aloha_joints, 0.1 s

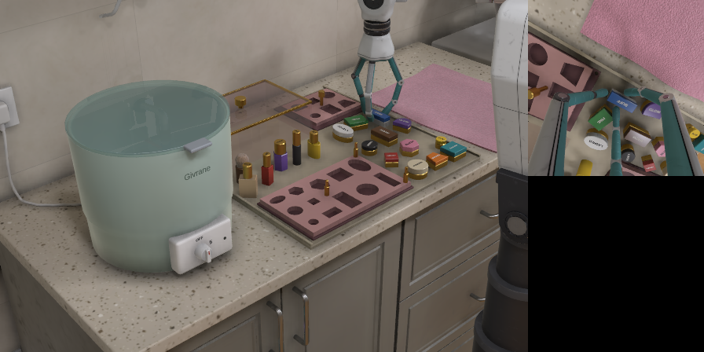R joints 59 57 -65 77 -106 85 28, 559 -372 29, 0 0 -100, -99 17 0, 36, tips 0 -25 200, 21 12 200, -21 12 199. Torso joints 435. Base. Camera -387 1062 879, 58 -63 -51, -75 -66 -4
[1.036, 0.989, -1.132, 1.350, -1.853, 1.484, 0.480, 0.21, 0.000, -0.025, 0.200, 0.021, 0.012, 0.200, -0.021, 0.012, 0.199, 0.435, 0.000, 0.000, 0.000]

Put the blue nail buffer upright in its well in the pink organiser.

[1.035, 0.988, -1.133, 1.348, -1.854, 1.482, 0.480, 0.20, 0.000, -0.023, 0.200, 0.020, 0.011, 0.200, -0.020, 0.012, 0.199, 0.435, 0.000, 0.000, 0.000]
